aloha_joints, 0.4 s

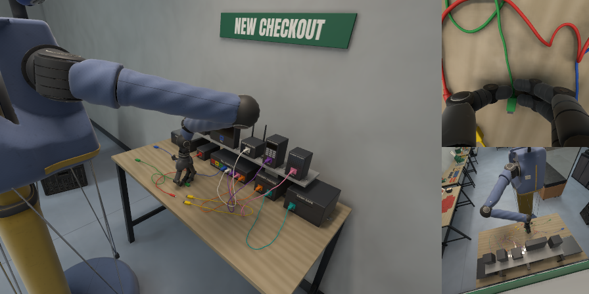R joints 79 42 -115 118 -64 -22 154, 557 -204 2, 1 0 -100, 99 14 1, 4, tips 0 -17 158, 15 6 159, -15 14 160. Torso joints 834. Base. Camera -145 -1050 787, 68 58 -45, 67 -74 6
[1.382, 0.736, -2.004, 2.054, -1.123, -0.390, 2.692, 0.03, 0.000, -0.017, 0.158, 0.015, 0.006, 0.159, -0.015, 0.014, 0.160, 0.834, 0.000, 0.000, 0.000]

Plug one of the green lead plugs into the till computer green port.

[1.384, 0.737, -2.003, 2.056, -1.126, -0.387, 2.694, 0.00, 0.000, -0.012, 0.157, 0.015, 0.004, 0.159, -0.015, 0.009, 0.158, 0.834, 0.000, 0.000, 0.000]
